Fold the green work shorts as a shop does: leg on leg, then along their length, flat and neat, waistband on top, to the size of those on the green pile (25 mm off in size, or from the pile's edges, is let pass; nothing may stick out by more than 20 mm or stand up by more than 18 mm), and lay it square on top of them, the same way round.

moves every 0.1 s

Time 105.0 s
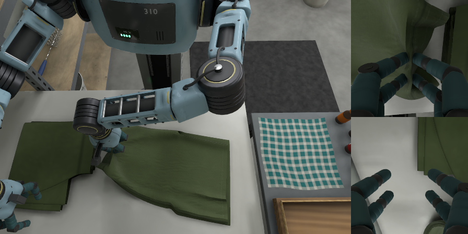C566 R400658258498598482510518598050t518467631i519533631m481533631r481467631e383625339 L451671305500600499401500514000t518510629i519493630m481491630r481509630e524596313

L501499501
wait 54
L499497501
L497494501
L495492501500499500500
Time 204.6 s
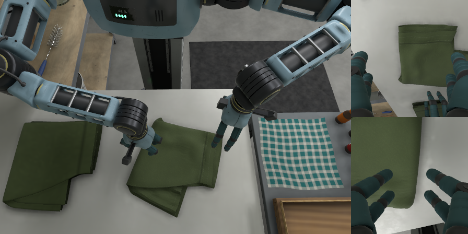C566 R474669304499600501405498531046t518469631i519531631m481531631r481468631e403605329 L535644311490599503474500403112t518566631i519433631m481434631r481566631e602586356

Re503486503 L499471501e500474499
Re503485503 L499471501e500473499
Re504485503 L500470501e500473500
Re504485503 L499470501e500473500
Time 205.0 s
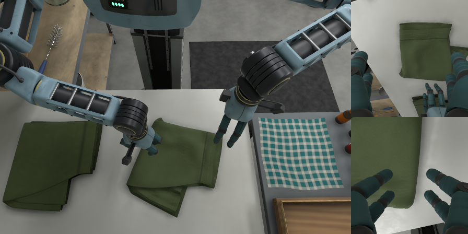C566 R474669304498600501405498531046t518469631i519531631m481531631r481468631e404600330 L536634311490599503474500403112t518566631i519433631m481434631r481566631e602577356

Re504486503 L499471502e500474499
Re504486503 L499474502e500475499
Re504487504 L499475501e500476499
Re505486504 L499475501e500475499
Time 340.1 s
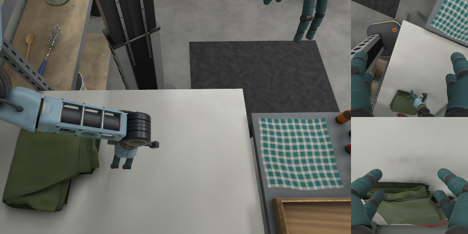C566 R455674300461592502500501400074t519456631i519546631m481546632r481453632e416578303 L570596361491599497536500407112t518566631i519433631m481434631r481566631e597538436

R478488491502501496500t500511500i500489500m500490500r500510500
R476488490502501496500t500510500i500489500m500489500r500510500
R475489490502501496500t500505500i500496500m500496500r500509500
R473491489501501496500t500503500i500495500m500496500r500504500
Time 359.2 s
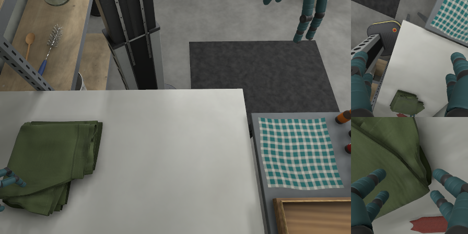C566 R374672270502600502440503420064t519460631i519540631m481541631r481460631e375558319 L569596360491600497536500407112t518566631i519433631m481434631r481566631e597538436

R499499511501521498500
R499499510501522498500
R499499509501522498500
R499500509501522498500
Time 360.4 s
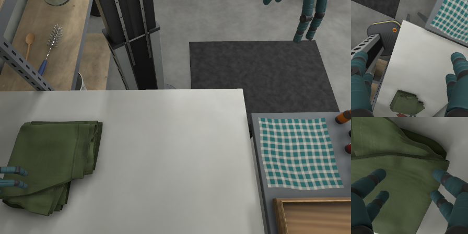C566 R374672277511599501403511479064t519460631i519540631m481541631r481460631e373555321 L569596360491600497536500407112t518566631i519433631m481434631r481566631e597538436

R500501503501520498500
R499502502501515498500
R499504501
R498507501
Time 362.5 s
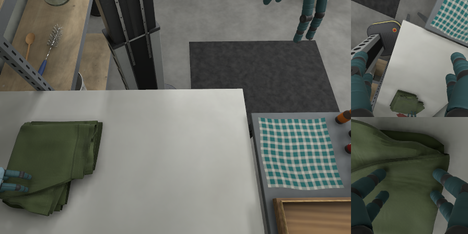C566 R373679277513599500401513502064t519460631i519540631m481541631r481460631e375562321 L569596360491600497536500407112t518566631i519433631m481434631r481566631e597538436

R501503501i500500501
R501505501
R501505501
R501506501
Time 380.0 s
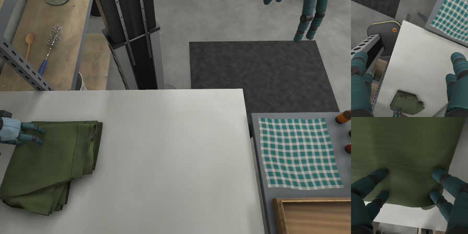C566 R374680316514599508401514500063t519460631i519539631m481540631r481460631e369551325 L570596361491600497536500407112t518566631i519433631m481434631r481566631e597537435

Rt499500499
hold
Ri500503500
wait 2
R500503501i500504500m500501500
R501504501
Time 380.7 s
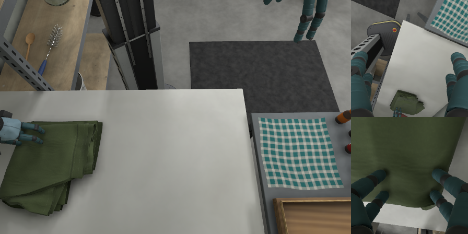C566 R374680316513599508401514500063t518460630i519539631m481540631r481460631e369551325 L570596361491600497536500407112t518566631i519433631m481434631r481566631e597538435

R501505501t501500501
hold
Ri500505501
R501505501
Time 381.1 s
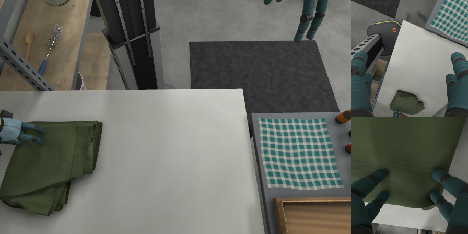C566 R374680316513599508401513500063t519460631i519539630m481540631r481460631e369551325 L570596361491599497536500407112t518566631i519433631m481434631r481566631e597537435

Rm500502500
Rt500499500i500506501
hold
R501505501
Ri500506502
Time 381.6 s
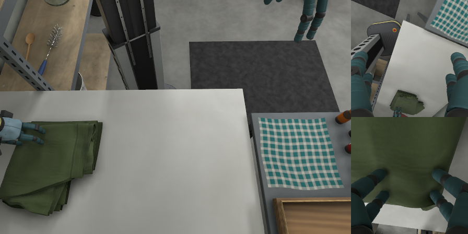C566 R374681316513599507401513500064t519459631i519539631m481540631r481460631e369551325 L570596361491599497536500407112t518566631i519433631m481434631r481566631e597538435

Ri500507502
R501506501
hold
R501506501i500508501
R501505501
Rt500500499
Ri500509500m500502500
R501506501
Rt500501500
hold
Rm500502501
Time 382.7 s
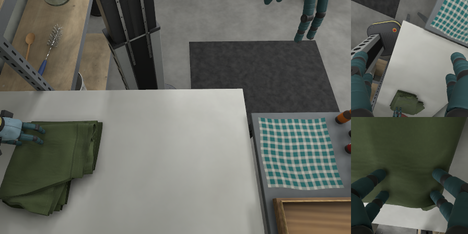C566 R375681316512599507401512500064t519460631i519540631m481541631r481460631e369551325 L570596361490599497536500407112t518566631i519433631m481434631r481566631e597538435

R500505501t499500501i500509501
hold
R500506501
hold
Ri500510500
hold
Rt501500500m500501499
hold
Ri500510500
hold
Rt500499500
hold
Ri500511500
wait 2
R501504501t500500499i500508500m500499500r500501500
R501497501t500504499i500497500m500495500r500505500
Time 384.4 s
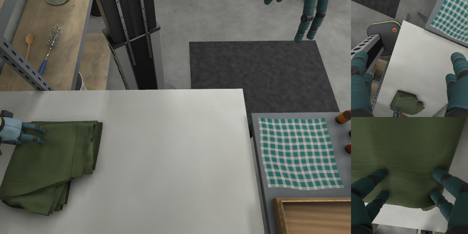C566 R374681316512599507401512500065t519459631i519540631m481541631r481460631e369551325 L570596361490599497536500407112t518566631i519433631m481434631r481566631e597538435

R500489501t500505500i500495500
R500484501t500505500m500495500r500505500
R501483502t500505500i500495500m500495500r500505500
R503488503502500500500t500505500i500495500m500495500r500505500
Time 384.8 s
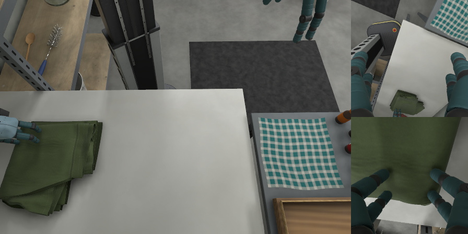C566 R374677316514599508401514500054t519465631i519536631m481536631r481465631e369547324 L569596360491600497536500407112t518566631i519433631m481434631r481566631e597538435

R504493505502500502500t500506499i500491499m500491499r500509499
R504497508503500503500t500517497i500474494m500474494r500526494
R504499511503500503500t500504499i500493499m500493499r500507499
R505500513503500503500t500495501i500506501m500506501r500493501
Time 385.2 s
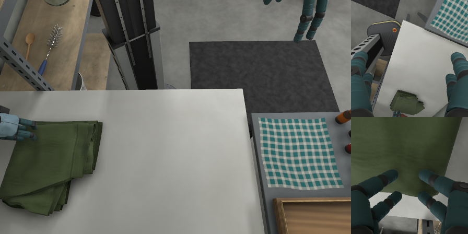C566 R376675318511599511401511500025t519477629i519519628m481519628r481482628e369545324 L569596360491600497536500407112t518566631i519433631m481434631r481566631e597538435

R507500516503500503500t500491502m500513503
R507500517503500504500
R507499519503499504500
R507499518503499504500
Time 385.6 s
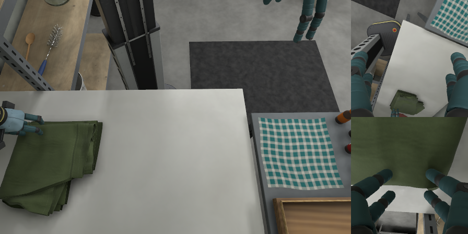C566 R378675323507599515400507501046t519469631i519531631m481531631r481469631e369545324 L569596360491600497536500407112t518566631i519433631m481434631r481566631e597538435

R506500517503499504500
R505500514503500504500
R503500512
R502501509502500502500
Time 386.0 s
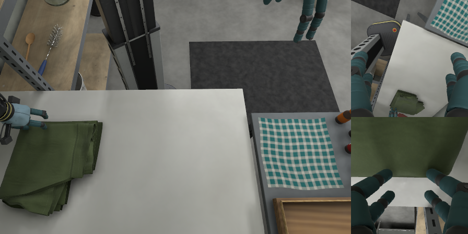C566 R380675328503598518400503500046t519469631i519531631m481531631r481469631e369545324 L569596360491600497536500407112t518566631i519433631m481434631r481566631e597538435

R501503507
R500506505
R500508504
R500509504
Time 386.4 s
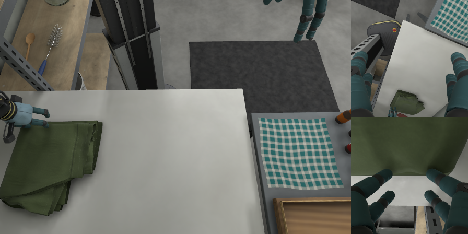C566 R380676330502598519400502500046t519469631i519531631m481531631r481469631e369547324 L569596360491600497536500407112t518566631i519433631m481434631r481566631e597538435

R500509504
R499508504
R499507505
R499505505i500500501
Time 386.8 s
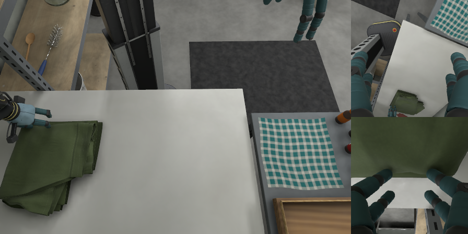C566 R380679331502598519400502500046t519469631i519531631m481531631r481469631e369550325 L569596360491600497536500407112t518566631i519433631m481434631r481566631e597538435

R500505505
R500505505
R500505505500500500500
hold
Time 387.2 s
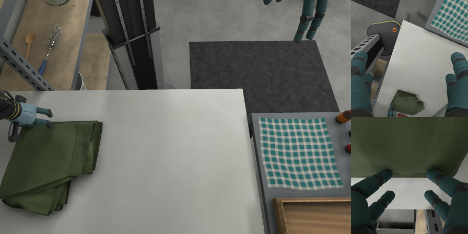C566 R380680332502598519400502500046t519469631i519531631m481531631r481469631e369551325 L570596361491600497536500407112t518566631i519433631m481434631r481566631e597537435

hold
Ri500501501
Ri500502501
hold
hold
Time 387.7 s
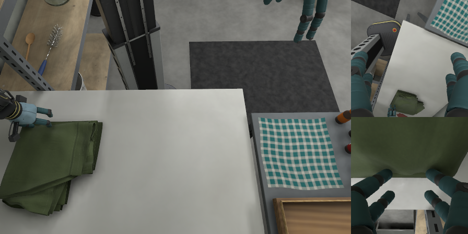C566 R380680332501598519400501500045t519469631i519530631m481531631r481469631e369551325 L570596361491600497536500407112t518566631i519433631m481434631r481566631e597538435

hold
Ri500503501
R501503503
R501504503
hold
R500504503i500503501
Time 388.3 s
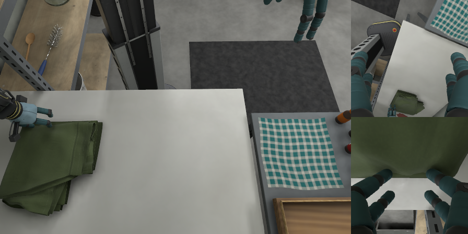C566 R380681332501598519400501500046t519469631i519531631m481531631r481469631e369551325 L570596361491599497536500407112t518566631i519433631m481434631r481566631e597538435

hold
R500505503
hold
Ri500504501
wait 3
Ri500505502
hold
hold
R501505504
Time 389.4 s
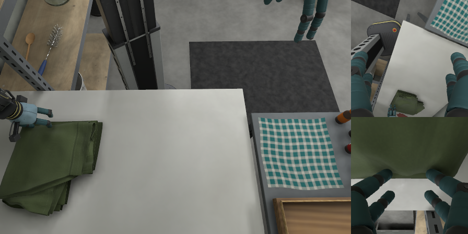C566 R380681332500598518400500500046t519469631i519531631m481531631r481469631e369551325 L570596361491599497536500407112t518566631i519433631m481434631r481566631e597538435

hold
Rt499499500i500506502
hold
R500504503
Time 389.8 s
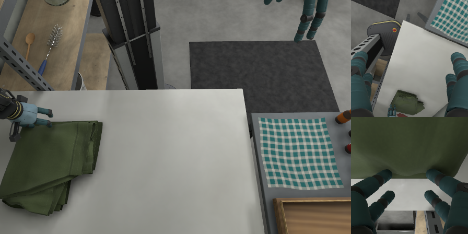C566 R380681332500598518400500500046t518468631i519531631m481531631r481469631e369552325 L570596361491599497536500407112t518566631i519433631m481434631r481566631e597538435

hold
R500505503
Rt501500500
Rt501500501i500507503
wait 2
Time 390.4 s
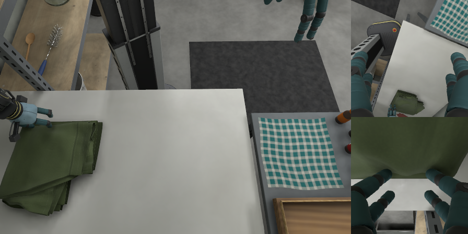C566 R380681332500598518400500500046t519468632i519530631m481531631r481469631e369551325 L570596361490599497536500407112t518566631i519433631m481434631r481566631e597538435

R501505504
Ri500508502
Rt500500499
hold
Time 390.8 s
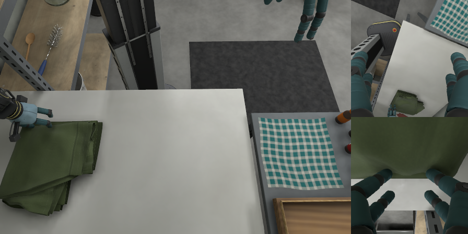C566 R380681332500598518400500500046t519469631i519531632m481531631r481469631e369551325 L570596361490599497536500407112t518566631i519433631m481434631r481566631e597538435

hold
Ri500508501
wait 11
Rt500499501
hold
hold
hold
hold
hold
hold
Rt500500499
hold
hold
hold
hold
hold
hold
R500497504
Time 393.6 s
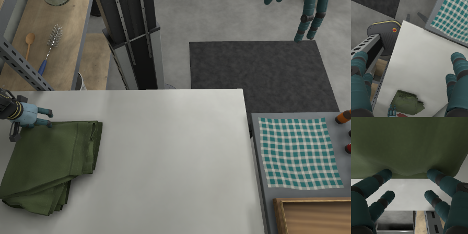C566 R380681332500598518400500500047t519468631i519532631m481531631r481469631e369551325 L570596361490599497536500407112t518566631i519433631m481434631r481566631e597538435

R500489504
R500485504i500506501
R501486503
R505490502i500501500
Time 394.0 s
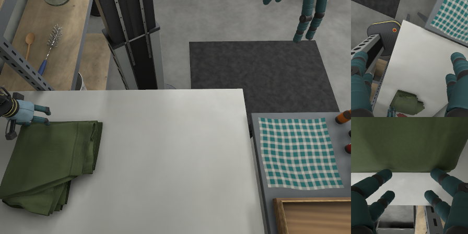C566 R380677332502598519400502500053t519468631i519538632m481531631r481469631e369547325 L569596360491600497536500407112t518566631i519433631m481434631r481566631e597538435

R510494501i500496499
R516497500i500494499
R520499499
R519500499
